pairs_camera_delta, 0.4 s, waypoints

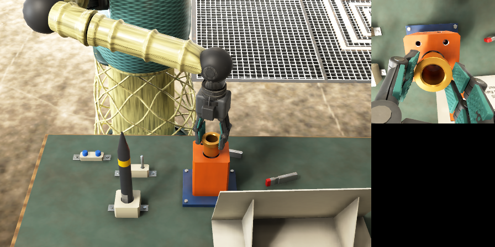R 71 36 1557, 0 78 62, 94 22 -27, 52. Base. Camera 1201, 0 -78 -62

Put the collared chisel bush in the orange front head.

position x=+0 y=+16 z=+14 rotation rx=+0.0 ry=-0.1 rz=+0.0 grip=-10 | base forward=+0 left=+0 turn_left=+0.0
